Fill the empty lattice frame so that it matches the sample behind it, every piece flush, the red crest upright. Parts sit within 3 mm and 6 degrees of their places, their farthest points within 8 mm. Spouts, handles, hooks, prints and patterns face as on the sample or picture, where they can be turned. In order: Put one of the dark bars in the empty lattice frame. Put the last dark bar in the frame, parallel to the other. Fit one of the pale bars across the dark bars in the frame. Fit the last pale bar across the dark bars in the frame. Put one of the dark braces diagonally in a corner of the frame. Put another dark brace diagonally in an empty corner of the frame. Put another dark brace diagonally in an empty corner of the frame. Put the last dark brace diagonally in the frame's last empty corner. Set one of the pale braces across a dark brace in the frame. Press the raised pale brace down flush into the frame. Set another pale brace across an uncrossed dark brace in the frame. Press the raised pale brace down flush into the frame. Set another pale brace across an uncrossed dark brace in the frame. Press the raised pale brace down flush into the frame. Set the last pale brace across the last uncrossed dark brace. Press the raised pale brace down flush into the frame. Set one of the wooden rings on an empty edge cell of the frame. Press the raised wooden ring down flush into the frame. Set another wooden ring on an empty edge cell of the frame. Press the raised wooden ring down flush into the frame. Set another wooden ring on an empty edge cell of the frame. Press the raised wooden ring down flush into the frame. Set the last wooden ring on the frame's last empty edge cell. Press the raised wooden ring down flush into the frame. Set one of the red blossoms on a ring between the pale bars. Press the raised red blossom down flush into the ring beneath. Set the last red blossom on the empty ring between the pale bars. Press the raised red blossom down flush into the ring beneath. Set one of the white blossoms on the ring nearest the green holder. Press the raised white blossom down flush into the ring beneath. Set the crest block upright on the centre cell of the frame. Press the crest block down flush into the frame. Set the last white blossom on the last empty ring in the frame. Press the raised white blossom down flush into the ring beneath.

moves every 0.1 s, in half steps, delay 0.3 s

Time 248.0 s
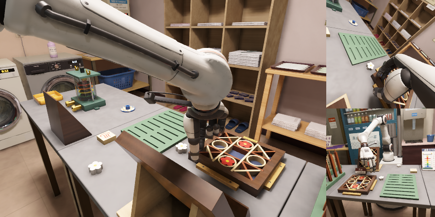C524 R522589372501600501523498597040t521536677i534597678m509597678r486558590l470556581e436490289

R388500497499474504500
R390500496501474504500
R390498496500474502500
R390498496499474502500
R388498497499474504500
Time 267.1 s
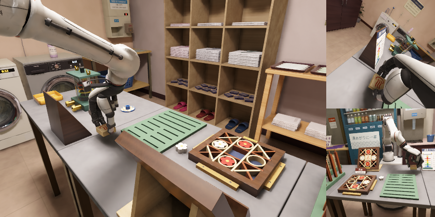C524 R445590414500600500430500572050t521531677i534603678m509603678r486558582l470559574e430493307

R596500472498538500500
R597498474498536499500
R597500474498536499500
R599500474498538499500
R597500474498538499500
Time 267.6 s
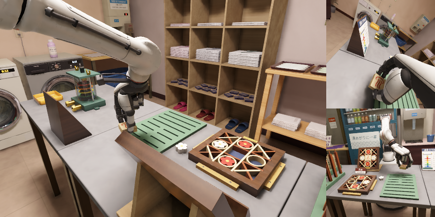C524 R472586407498600499460500592050t521531677i534603678m509603678r486560580l469559572e433492300

R596498472500538498500
R594500473500538498500
R596500472498538499500
R597500474498538499500
R597498474500538498500
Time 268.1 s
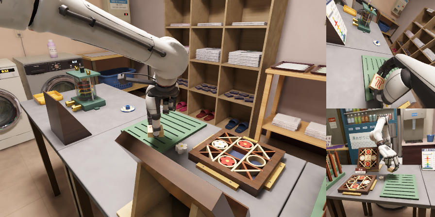C524 R496586401496600499492501600050t521531677i534603678m509603678r486560580l469559572e437492299

R595500475500536498500
R597500474498538499500
R597500474498538499500
R597498474500538498500
R595498475500536498500
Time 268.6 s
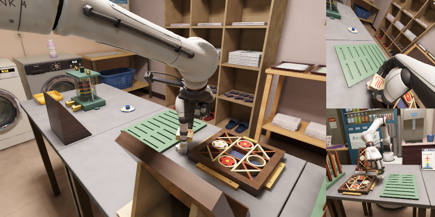C524 R522586394494600499526502596050t521531677i534603678m509603678r486560580l469559572e443494299

R594498473500538498500
R589502476500536498500
R581502478500532498500
R564510484500524498500
R544518487500518498500
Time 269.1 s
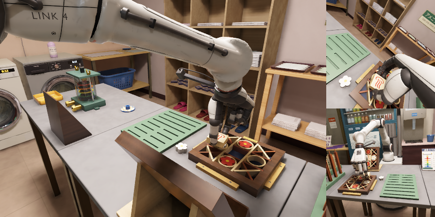C524 R548586387493600500558504581050t521531677i534603678m509603678r486560580l469559572e452498301

R521524495
R506524499
R498514500
R498502499500500498500
hold
